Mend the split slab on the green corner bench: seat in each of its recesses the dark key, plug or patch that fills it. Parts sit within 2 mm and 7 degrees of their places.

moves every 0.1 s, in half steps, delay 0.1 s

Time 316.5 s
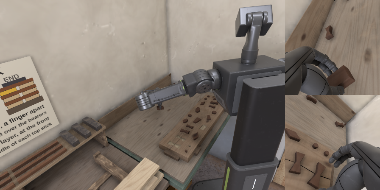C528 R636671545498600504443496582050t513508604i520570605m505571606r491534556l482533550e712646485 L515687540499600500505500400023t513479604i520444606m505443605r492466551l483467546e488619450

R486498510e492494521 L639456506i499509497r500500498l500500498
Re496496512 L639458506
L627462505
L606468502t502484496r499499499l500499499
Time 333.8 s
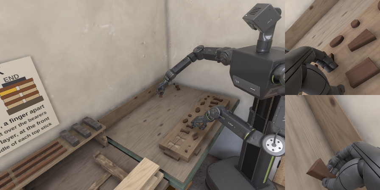C528 R519683584501600501401501515010t513527604i519550605m505549605r492534551l483533546e606603597 L569688466496600504578506437036t514478604i520430605m506429606r492466555l482467550e629654386

R523494357498470499500r500501498 L497476419500486500500t499511500
R523498357498470499500e496570485 L495476418500488500500
R522498356500470500500e491576479 L495478418500488500500
R522498356499470502500 L496476416498486499500
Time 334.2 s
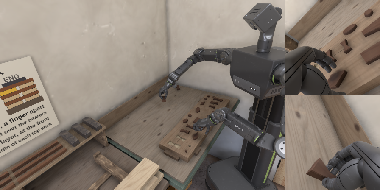C528 R522682560501600501400501498010t513526604i519550605m505549605r492534548l482533544e606609596 L568684452495600504582506444048t512491604i520430605m506429606r492466555l482467550e634650377

R522498356499470502500t500514495r499501499l500501499 L496476416498486499500
R521500357497470500500 L496476416498486499500t501500500
R521500357500470500500 L496478416500486500500e527458455
R521498357500470500500 L496478416500486500500e527456455
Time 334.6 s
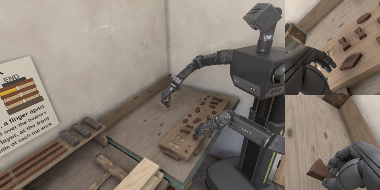C528 R525682539500600501401501483010t512527604i519550605m505549605r492535548l482533544e603623590 L567680440495600503586506450050t512492604i520430605m506429606r492466555l482467550e639644368

R523498357500472500500 L495478418500486500500
R522498359499472502500 L497476419498488499500
R522498359497472500500 L497476419498488499500
R521498357499470502500 L498476420498488499500
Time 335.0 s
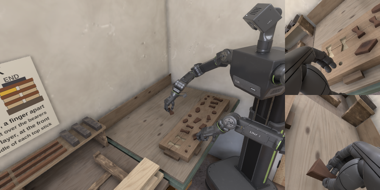C528 R528682515500600501406501467010t512527604i519550605m505549605r491535547l482534543e597637579 L566676426495600503590506457050t513492604i520430605m506429606r492466555l482467550e644636361

R522498359500470500500 L496478426500488500500
R522500359500470500500 L496480433500488500500
R521500360500470500500 L497484446500490500500
R521502360498470499500 L499488460
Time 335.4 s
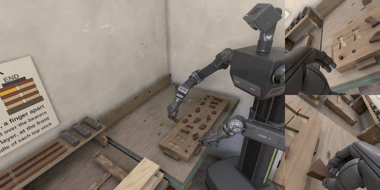C528 R532682487500600502414501449010t512527604i519550605m505549605r491535547l482534543e590646564 L565672411496600502593505464050t513492604i520430605m506429606r492466555l482467550e649630356

R520506362497472500500 L500492476500496500500
R520512369499472502500
R518520392499478502500e479510416
R513526420499482502500
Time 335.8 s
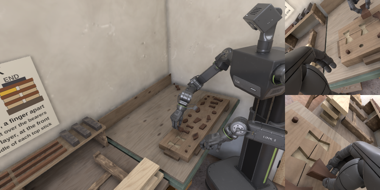C528 R535683464500600501424501435010t512527604i519550605m505549605r491535547l482534543e584651546 L565671405496600502594505467050t513492604i520430605m506429606r492466555l482467550e651627354

R509522457
R506512482
hold
hold
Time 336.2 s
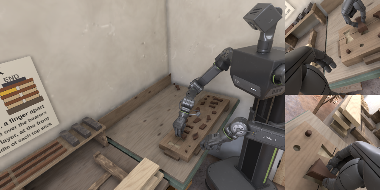C528 R536687453499600501429500429010t512527604i519550605m505549605r491535547l482534543e582652538 L565671405496600502594505467050t513492604i520430605m506429606r492466555l482467550e651627354

R500500503
hold
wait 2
R501500506 L502500504
R500500507
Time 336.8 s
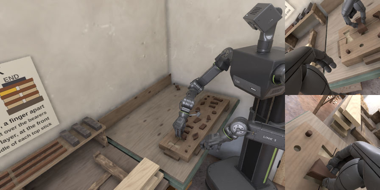C528 R536687453499600501429500429010t512527604i519550605m505549605r491535547l482534543e582652538 L565671405496600502594505467050t513492604i520430605m506429606r492466555l482467550e651627354

hold
hold
hold
R503506502
R505512503497502500500
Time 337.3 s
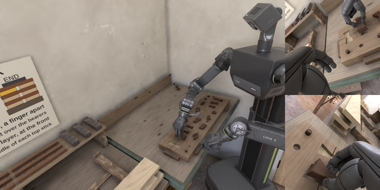C528 R536687453499600501429500429010t512527604i519550605m505549605r491535547l482534543e582652539 L565671406496600502594505467050t513492604i520430605m506429606r492466555l482467550e651627355

R505516503
R500514503
R500514503
R502514501
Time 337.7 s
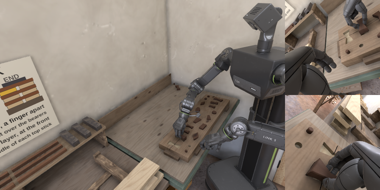C528 R536689454499600500429499430010t512527604i519550605m505549605r491535547l482534543e583653539 L565671406496600502594505467050t513492604i520430605m506429606r492466555l482467550e651627355

hold
hold
hold
R502502501t501507498i500497499m500496499
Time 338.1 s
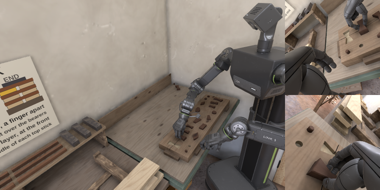C528 R536690454499600500429499430010t512527604i519550605m505549605r491535547l482534543e584653539 L565671406496600502594505467050t513492604i520430605m506429606r492466555l482467550e651627355

R502500501t501500500i500499500m500499500
R503498502t500499500i500501500m500501500
R503496502t500499500i500502500m500502500
R503492502t500498500i500503500m500503500
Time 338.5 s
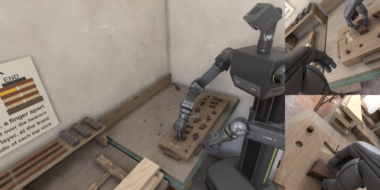C528 R536690454499600500429499430013t512525604i520551605m505550606r491535547l482534543e584653539 L565671406496600502594505467050t513492604i520430605m506429606r492466555l482467550e651627355

R502484501t500497500i500503500m500503500
R500472500t500492500i500509500m500510500r500500501l500499503
R495466497499500502500t500487500i500514500m500515500r500499505
R476474483494500505500t501485500i500516500m500516500
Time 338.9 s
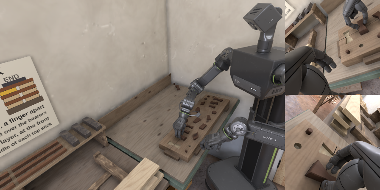C528 R536688454499600500429499430024t512520604i520557605m505557606r491535548l482533544e583653539 L565671406496600502594505467050t513492604i520430605m506429606r492466555l482467550e651627355

R460486469491500509500t501490500i500511500r500499503l501500504
R464496472491500509500r500500502
R480498483r500500502
hold
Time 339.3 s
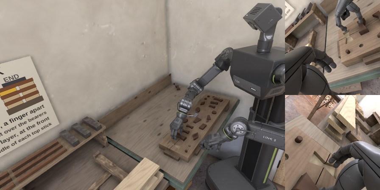C528 R531685449495600496429494430049t513509604i520570605m505570606r491534553l482533549e581652536 L565671405496600502594505467050t513492604i520430605m506429606r492466555l482467550e651627355

Rr500500502l500500501
hold
hold
R499506502
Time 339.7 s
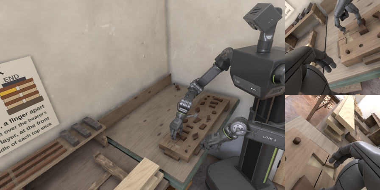C528 R530685449495600495429493430050t513508604i520570605m505570606r491534555l482533550e581652535 L565671406496600502594505467050t513492604i520430605m506429606r492466555l482467550e651627355

R499512502
R500520503
R502528504
R501536506501500498500
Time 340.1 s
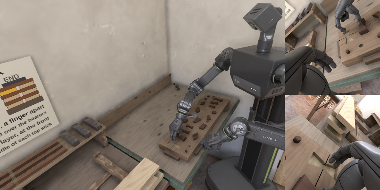C528 R530687449494600495429493430048t513509604i520571605m505570606r491534555l482533550e581652535 L565671406496600502594505467050t513492604i520430605m506429606r492466555l482467550e651627355

R501540506t499497501
R501536506
Rt499495502
Rt499495501
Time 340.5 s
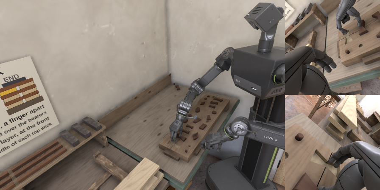C528 R530688449496600496429494430047t513511604i520571605m505570606r491534555l482533550e581652534 L565671406495600502594505467050t513492604i520430605m506429606r492466555l482467550e650627355

Rt499494501
Rt499494501
Rt499494501
hold
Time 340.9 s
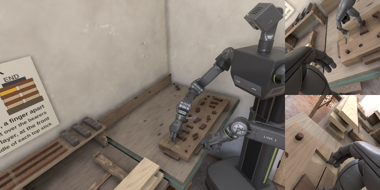C528 R530689449497600496429495430049t513508604i520571605m505570606r491534555l482533550e581652534 L565671406495600502594505467050t513492604i520430605m506429606r492466555l482467550e650627355

hold
R504528508
R506530512
R510532514
R510532514
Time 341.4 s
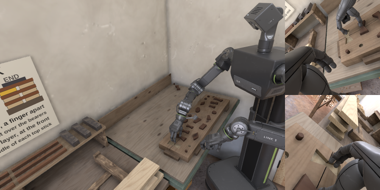C528 R530689449497600497429495430048t513510605i520571605m505570606r491534555l482533550e581652534 L565671405495600502594505467050t513492604i520430605m506429606r492466555l482467550e650627355

R505532511t499492500
R499532504
R496532502t499488500
Rt499488500
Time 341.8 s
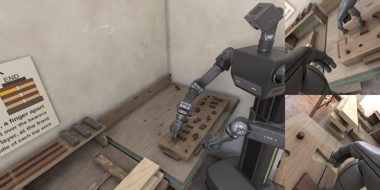C528 R531689449496600496429495430046t513512604i520571605m505570606r491534555l482533550e582652535 L565671406495600502594505467050t513492604i520430605m506429606r492466555l482467550e650627355

Rt499489500
hold
Rt499490501
hold
R503518507t500501501i500496500m500495500
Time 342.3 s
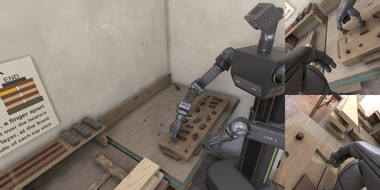C528 R530689449497600497429495430049t513509604i520571605m505570606r491534555l482533550e581652534 L565671405495600502594505467050t513492604i520430605m506429606r492466555l482467550e650627355

R501488506t500509500i500490500m500490500
R502458504i500489500m500494500
R500432500t500508500i500495500m500494500
R503428500t500503500i500497500m500497500
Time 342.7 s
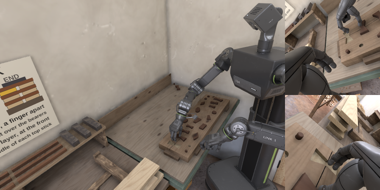C528 R530689449497600497429496430039t513513605i520565606m505564606r491534555l482533550e581652535 L565671405496600502594505467050t513492604i520430605m506429606r492466555l482467550e650628355

R504452501t500506498i500496499m500495498
Rt500501500i500498500m500498500 L503498502
hold
hold
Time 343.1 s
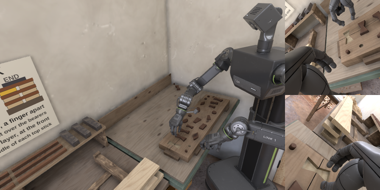C528 R530678449495600496429494430025t513521604i520558605m505559605r491534555l482533550e579650535 L565671406496600502594505467050t513492604i520430605m506429606r492466555l482467550e651627355

Ri500501500
hold
R499498504
R492494511497504500500
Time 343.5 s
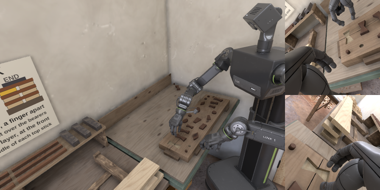C528 R530678449495600496429494430028t513519605i520559605m505559606r491534555l482533550e579650535 L565671406496600502594505467050t513492604i520430605m506429606r492466555l482467550e651627355

R477488523496508502500e505504506
R462482539492512504500e513512509
R445476559491518506500e522518511
R432474584491524506500e530522517
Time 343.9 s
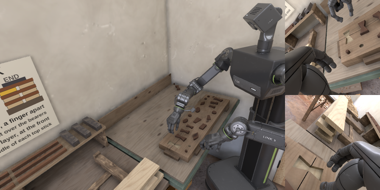C528 R526676453494600493426491434028t513519605i520560605m505559606r491534555l482533550e580650536 L565671406496600502594505467050t513492604i520430605m506429606r492466555l482467550e651627355

R421474613493530507500e536526518
R414480648494538508500e543528523
R415488685496544509500e551532529
R423498725501550508500e558532532
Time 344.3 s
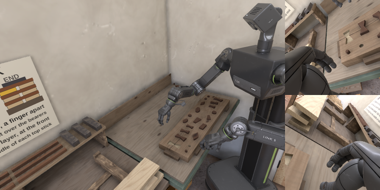C528 R512672472489599490416485449028t513519605i520560605m505559606r491534555l482533550e586654539 L565671406496600502594505467050t513492604i520430605m506429606r492466555l482467550e651627355

R440510762507554507500e565532536
R464520794514558505500e571528538
R499528819519560501500e577526540
R536532835524562497500e580522540
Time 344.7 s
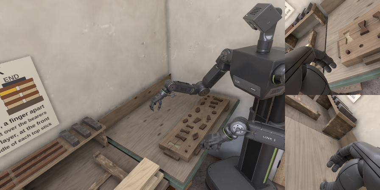C528 R502673516483598497404483476028t513519605i520560605m505559606r491534555l482533550e596660546 L565671406496600502594505467050t513492604i520430605m506429606r492466555l482467550e651627355

R575532839526562494500e581518541
R611526833529562491500e581514541
R641518815531560488500e581508538
R663508788532556486500e578504536
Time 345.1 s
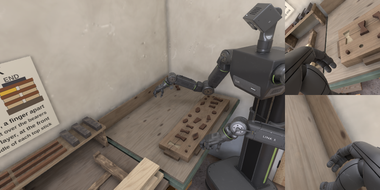C528 R515678573488598515401487509028t513519605i520560605m505559606r491534555l482533550e610663553 L565671406496600502594505467050t513492604i520430605m506429606r492466555l482467550e651627355

R674496755532552483500e573500532
R675488716529546484500e566498528
R663482678526540484500e557496523
R644480639522534486500e546494518
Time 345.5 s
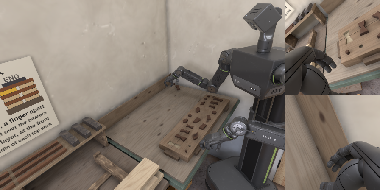C528 R543678616503595532407491535028t513519605i520560605m505559606r491534555l482533550e623663559 L565671406496600502594505467050t513492604i520430605m506429606r492466555l482467550e650627355

R616480603517526487500e535494513
R583484566511518491500e523496509
R546490535507510493500
hold
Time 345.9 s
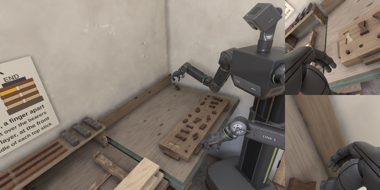C528 R561675632513591538412493546028t513519605i520560605m505559606r491534555l482533550e630662562 L565671406496600502594505467050t513492604i520430605m506429606r492466555l482467550e650627355

hold
R503500500
hold
hold
hold
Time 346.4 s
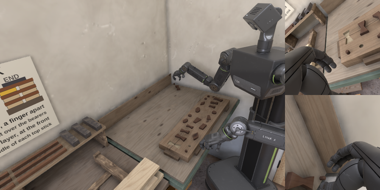C528 R564675634516590540413494548028t513519605i520560605m505559606r491534555l482533550e630662562 L565671406496600502594505467050t513492604i520430605m506429606r492466555l482467550e650627355

hold
R501498498
hold
R502498497
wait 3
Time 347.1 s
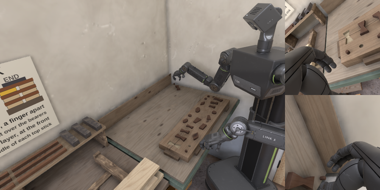C528 R564675633516590540413494548028t513519605i520560605m505559606r491534555l482533550e631662562 L565671406496600502594505467050t513492604i520430605m506429606r492466555l482467550e650627355

R498512523
R495524548
R494538574
R493544589
R496550595
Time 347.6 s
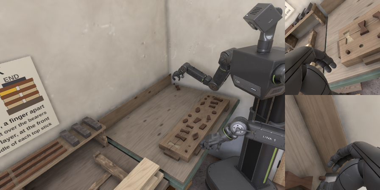C528 R563678640516590540412494548028t513519605i520560605m505559606r491534555l482533550e629660565 L565671406496600502594505467050t513492604i520430605m506429606r492466555l482467550e650627355

R495552597500500503500
R495552593
R494550584
R497546566
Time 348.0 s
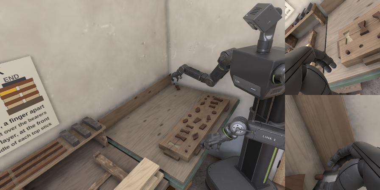C528 R561687656516591539412494548028t513519605i520560605m505559606r491534555l482533550e624654573 L565671406496600502594505467050t513492604i520430605m506429606r492466555l482467550e650627355

R498540548
R501524526
R502510511
hold
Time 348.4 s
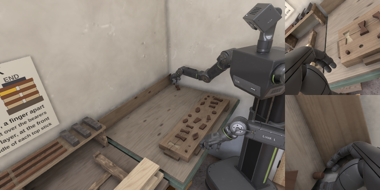C528 R561694665515591539413494548028t513519605i520560605m505559606r491534555l482533550e618648579 L564671406496600502594505467050t513492604i520430605m506429606r492466555l482467550e650627355

hold
hold
R501514498
R501530498
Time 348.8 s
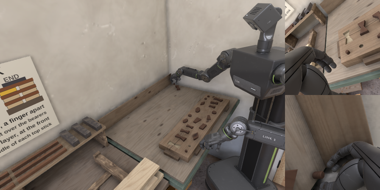C528 R561695666515591540413493548028t513519605i520560605m505559606r491534555l482533550e618648579 L565671406496600502594505467050t513492604i520430605m506429606r492466555l482467550e650627355

R501534498501500498500
R503524500
hold
R503504500
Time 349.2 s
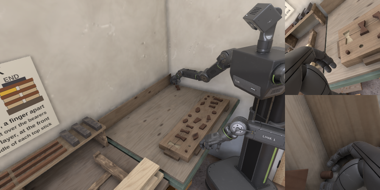C528 R561700666516590540412494548028t513519605i520560605m505559606r491534555l482533550e616647579 L564671406496600502594505467050t513492604i520430605m506429606r492466555l482467550e650627355

hold
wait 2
Rt500508500i498497500m498497501
hold
Rt500508500m498497501
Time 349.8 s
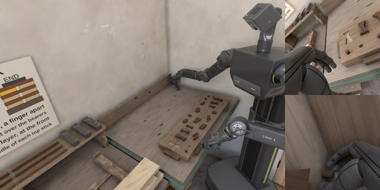C528 R561701666516590540412494548028t513519605i520560605m505559606r491534555l482533550e616647579 L565671406496600502594505467050t513492604i520430605m506429606r492466555l482467550e650627355

Rt501509499i500497500m499495499
Rt501509499i500497500m500495499
Rt501507499i500497500m500495499
Ri500497500m500495499
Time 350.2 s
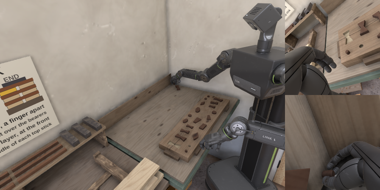C528 R561700666516590540412494548011t514531604i518555605m503554606r491534555l482533550e616647579 L565671406496600502594505467050t513492604i520430605m506429606r492466555l482467550e650627355

Rt500506499
Rt500508498i499497500m501495499
Rt499511497i499497500m501495499
Rt499510497m501494498
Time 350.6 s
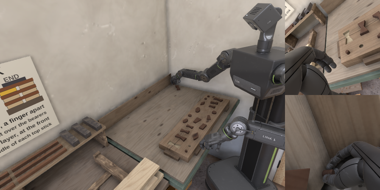C528 R561700666516590540412494548008t514533605i518555606m503551606r491534555l482533550e616647579 L565671406496600502594505467050t513492604i520430605m506429606r492466555l482467550e650627355

Rt498508497i499495499m501493497
Rt497506497
hold
R503494500
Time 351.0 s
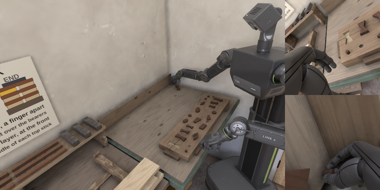C528 R561700666516590540412494548007t514533605i517554606m504551606r491534555l482533550e616647579 L565671406496600502594505467050t513492604i520430605m506429606r492466555l482467550e650627355

R503486500
R501474498
R502462497502498501500
R501448488502496501500
